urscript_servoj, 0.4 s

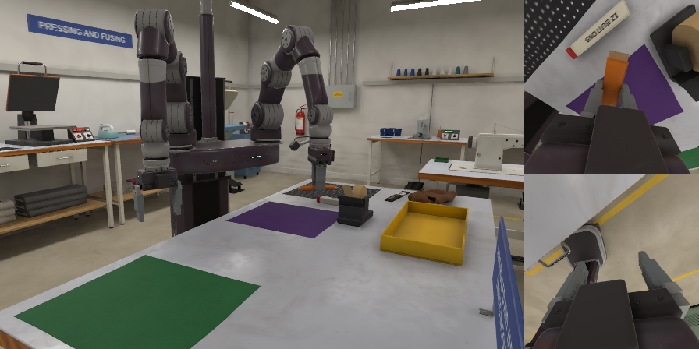R joints 36 17 29 131 0 3 -36, 251 -329 904, 0 0 -100, 0 -100 0, 94. L joints -6 22 19 118 -1 21 69, 376 155 942, -1 0 -100, 88 -47 -1, 32. Torso joints 737. Base. Camera 1190 -677 1195, -79 59 -19, 60 80 0
servoj([0.6352, 0.3044, 0.4995, 2.2810, -0.0014, 0.0579, -0.6339]) # right
rq_move(0) # right
servoj([-0.1074, 0.3812, 0.3250, 2.0670, -0.0099, 0.3734, 1.1965]) # left
rq_move(169) # left
set_torso([0.737])
set_base([0.000, 0.000, 0.0000])

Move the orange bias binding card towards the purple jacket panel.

servoj([0.6355, 0.3046, 0.4995, 2.2808, 0.0008, 0.0581, -0.6364]) # right
servoj([-0.2576, 0.4159, 0.3175, 2.0145, 0.0062, 0.3939, 1.0621]) # left
rq_move(176) # left
set_base([0.000, 0.000, -0.0005])
